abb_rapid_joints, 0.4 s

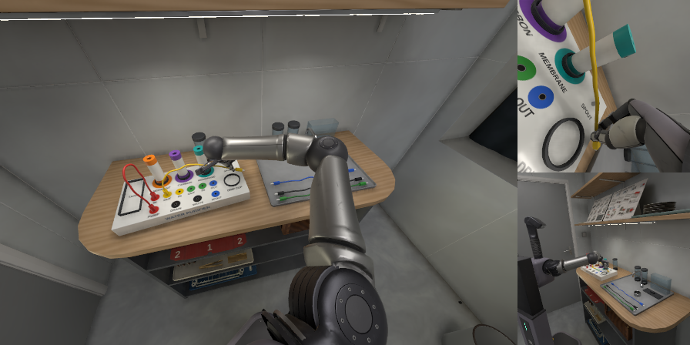R joints 111 58 64 98 -121 -81 64, 550 -317 944, -15 -28 -95, 89 -45 -1, 0, tips 13 33 105, 14 46 106, 6 37 54, -8 34 48. Torso joints 736. Base. Head -43 45. Camera 111 -57 1411, 52 -48 -70, -68 -74 0
MoveAbsJ [110.8,57.7,64.3,97.5,-121.2,-80.9,63.8], vmax, fine, tool0;
g_MoveTo 0.0;
Set_thumb [13.1,33.1,105.2];
Set_index [13.6,46.5,106.3];
Set_middle [5.7,37.0,53.5];
Set_ring [-8.2,34.5,48.1];
Set_torso [735.7];
Set_base [0.0,0.0,0.0];
Set_head [-42.5,44.7];

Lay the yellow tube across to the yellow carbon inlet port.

MoveAbsJ [108.3,63.9,75.3,105.3,-112.3,-65.4,76.8], vmax, fine, tool0;
Set_thumb [19.7,77.4,72.8];
Set_index [24.3,1.7,70.4];
Set_middle [5.7,37.7,52.6];
Set_ring [-8.1,34.7,47.8];
Set_base [0.1,0.0,0.0];
